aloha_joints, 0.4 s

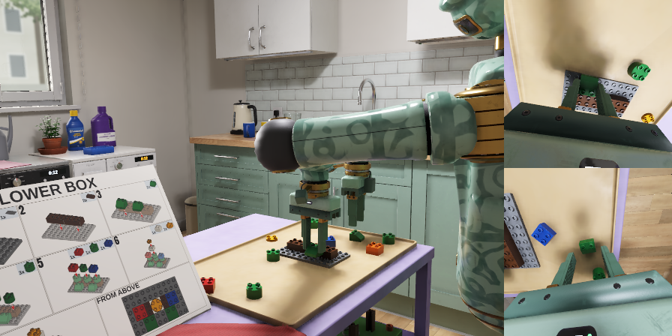R joints 96 45 -100 115 -127 94 41, 443 -179 62, 1 1 -100, 5 -100 -1, 48. L joints 94 17 -100 97 111 -96 13, 463 33 47, 1 2 -100, 99 -13 1, 30. Torso joints 272. Base. Camera -2 983 401, 55 -82 -16, -83 -55 -3
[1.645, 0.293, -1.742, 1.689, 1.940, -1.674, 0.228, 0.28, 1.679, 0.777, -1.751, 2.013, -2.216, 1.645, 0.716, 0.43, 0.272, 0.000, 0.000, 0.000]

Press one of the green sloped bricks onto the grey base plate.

[1.633, 0.291, -1.744, 1.684, 1.924, -1.666, 0.224, 0.19, 1.679, 0.778, -1.751, 2.013, -2.216, 1.645, 0.716, 0.43, 0.272, 0.000, 0.000, 0.000]
